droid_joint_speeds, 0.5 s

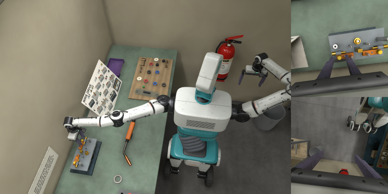R joints -16 128 24 112 -55 81 -147, 382 -336 219, 0 0 -100, 0 100 0, 128. L joints 81 126 -94 26 103 -90 -9, -185 794 99, 0 0 -100, -100 -2 0, 49. Torso joints 308. Base. Camera -773 105 1600, 55 17 -82, 19 -98 -7

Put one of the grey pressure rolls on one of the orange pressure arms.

[0.00, 0.00, 0.00, 0.00, 0.00, 0.00, 0.00, 0.00, -0.17, 0.09, 0.16, 0.18, 0.03, -0.08, 0.11, 0.62, 0.000, 0.000, 0.000, 0.000]
